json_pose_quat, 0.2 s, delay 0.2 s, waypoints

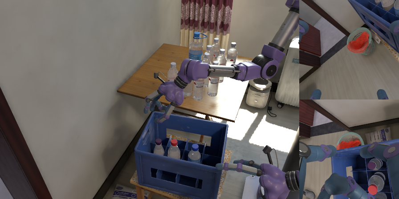R 787 -208 871, 63 -4 -78, -77 6 -63, 2, tips 0 -47 179, 42 0 179, 0 -26 113, -42 0 179. L 638 238 836, 66 -52 -54, -60 -80 2, 195, tips 0 110 179, 110 0 179, 0 -110 179, -110 0 179. Camera 1063 704 1674, -21 -77 -60, -95 30 -5
{"right": {"position": [0.787, -0.208, 0.871], "rotation": [0.228, -0.641, 0.691, -0.244], "gripper": 0.002, "thumb": [0.000, -0.047, 0.179], "index": [0.042, 0.000, 0.179], "middle": [0.000, -0.026, 0.113], "ring": [-0.042, 0.000, 0.179]}, "left": {"position": [0.638, 0.238, 0.836], "rotation": [0.163, 0.833, -0.274, 0.451], "gripper": 0.195, "thumb": [0.000, 0.110, 0.179], "index": [0.110, 0.000, 0.179], "middle": [0.000, -0.110, 0.179], "ring": [-0.110, 0.000, 0.179]}}

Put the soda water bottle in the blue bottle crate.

{"done": true}
